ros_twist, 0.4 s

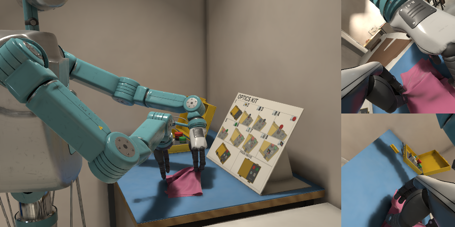R 415 52 47, 9 0 -100, 20 98 1, 38, tips 15 20 124, 21 73 125, 4 73 126. L 525 26 58, 0 -2 -100, 4 100 -2, 0, tips 16 -31 123, 20 -45 123, 4 -44 124. Base. Camera 249 -1112 480, 16 97 -19, 98 -17 -3

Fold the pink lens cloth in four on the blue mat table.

right_twist: {linear: {x: 0.012, y: -0.003, z: -0.007}, angular: {x: 0.00, y: 0.00, z: -0.11}}
right_gripper: {position: 0.032}
right_thumb: {thumb_x: 0.000, thumb_y: 0.006, thumb_z: 0.000}
right_index: {index_x: -0.001, index_y: -0.007, index_z: 0.000}
right_middle: {middle_x: 0.000, middle_y: -0.006, middle_z: 0.000}
left_twist: {linear: {x: 0.000, y: 0.000, z: 0.000}, angular: {x: 0.00, y: 0.00, z: 0.00}}
left_gripper: {position: 0.000}
left_thumb: {thumb_x: 0.000, thumb_y: 0.000, thumb_z: 0.000}
left_index: {index_x: 0.000, index_y: 0.000, index_z: 0.000}
left_middle: {middle_x: 0.000, middle_y: 0.000, middle_z: 0.000}
cmd_vel: {linear: {x: 0.000, y: 0.000}, angular: {z: 0.000}}
